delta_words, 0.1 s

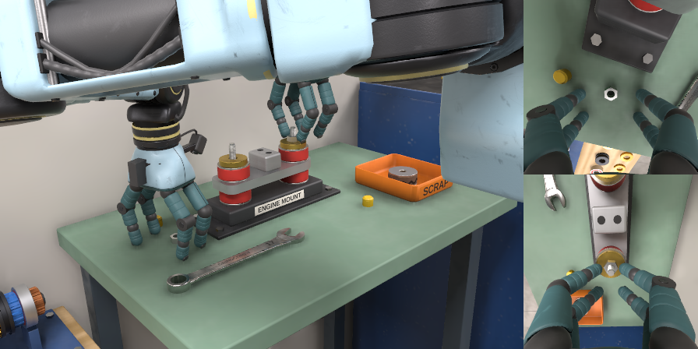R 56 234 838, 0 100 0, -62 0 78, 21, tips 18 -19 131, 19 19 131, -19 19 131, -19 -19 131. L -141 332 663, 0 100 0, 84 0 -54, 66, tips 19 41 130, 19 -41 131, -19 -40 131, -19 41 131. Base. Camera 346, -1 35 94, 100 4 0

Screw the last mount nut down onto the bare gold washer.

R left 6 down 1 away 4 ccw 22 close 1t500500500i500500500m500500500r500500500 L down 3 tipaway 0 close 1t500500501i500500500m500499500r500500500 B500500500
